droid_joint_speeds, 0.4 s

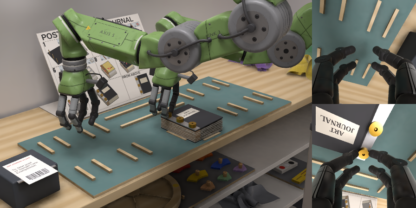R joints -34 2 25 76 138 119 60, 459 53 68, 12 5 -99, -40 91 0, 18, tips 19 -17 147, 18 17 147, -18 17 147, -18 -17 147. L joints 18 -16 71 43 42 -121 -48, 481 330 110, 0 0 -100, -32 95 0, 32, tips 18 24 147, 18 -24 146, -18 -24 147, -18 24 146. Torso joints 776. Base. Camera -495 939 626, 69 -62 -38, -67 -74 -2

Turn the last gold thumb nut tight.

[0.00, 0.02, -0.03, -0.02, 0.02, -0.04, 0.02, 1.00, 0.000, 0.034, -0.017, 0.000, -0.053, -0.028, 0.000, -0.054, -0.026, 0.000, 0.047, -0.026, 0.00, 0.01, -0.01, -0.01, 0.00, 0.00, 0.00, 0.74, 0.000, 0.000, 0.000, 0.000, 0.000, 0.000, 0.000, 0.000, 0.000, 0.000, 0.000, 0.000, 0.000, 0.000, 0.000, 0.000]
